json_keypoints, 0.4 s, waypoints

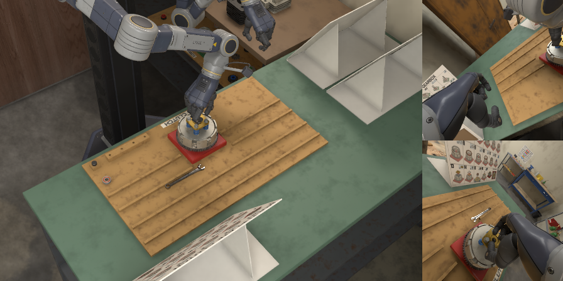R 454 -18 118, 1 -3 -100, 33 -94 3, 8, tips 17 30 106, 18 64 108, 7 44 73, -10 41 65, -21 39 57. L 361 260 203, 1 0 -100, -100 -1 -1, 24, tips 16 -20 106, 16 -74 108, 6 -44 74, -10 -40 66, -22 -39 59. Base. Camera 1307 -699 1303, -49 42 -76, 61 79 3
{"right": {"points": [453.2, -14.6, 237.8, 449.8, -4.8, 117.4, 459.2, -31.6, 118.4], "thumb": [17.3, 30.3, 106.3], "index": [17.6, 63.9, 107.9], "middle": [6.6, 43.6, 73.5], "ring": [-10.3, 40.5, 65.0], "little": [-21.4, 39.2, 56.7]}, "left": {"points": [360.3, 260.1, 322.9, 339.0, 259.5, 202.7, 382.9, 259.8, 203.0], "thumb": [16.1, -20.2, 106.4], "index": [16.3, -74.4, 107.9], "middle": [6.2, -43.9, 73.9], "ring": [-9.7, -40.5, 66.1], "little": [-21.5, -39.0, 59.5]}, "base": [0.0, 0.0, 0.000]}

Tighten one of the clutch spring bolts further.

{"right": {"points": [449.0, -24.2, 237.0, 439.0, -19.9, 116.7, 465.7, -31.4, 117.5], "thumb": [17.4, 30.4, 106.5], "index": [17.2, 64.3, 108.2], "middle": [6.6, 43.7, 73.7], "ring": [-10.4, 40.6, 65.1], "little": [-21.4, 39.3, 58.7]}, "left": {"points": [362.0, 259.7, 322.1, 340.3, 259.4, 202.0, 384.7, 259.6, 202.2], "thumb": [16.1, -20.1, 106.4], "index": [15.9, -74.5, 108.2], "middle": [6.2, -43.9, 74.0], "ring": [-9.8, -40.5, 66.2], "little": [-21.3, -39.0, 59.5]}, "base": [0.3, -0.4, 0.000]}
